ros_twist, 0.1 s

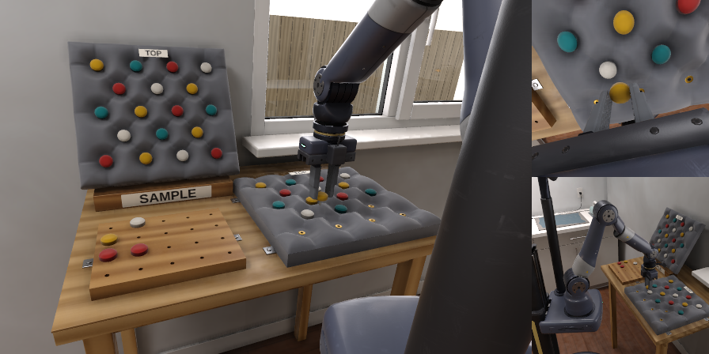R 444 134 76, 0 1 -100, 37 -93 -1, 28. Base. Camera -195 273 359, 93 -2 -37, -1 -100 5

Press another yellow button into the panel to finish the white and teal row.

twist: {linear: {x: 0.117, y: -0.213, z: 0.006}, angular: {x: 0.00, y: 0.00, z: 0.00}}
gripper: {position: 0.021}
cmd_vel: {linear: {x: 0.000, y: 0.000}, angular: {z: 0.00}}
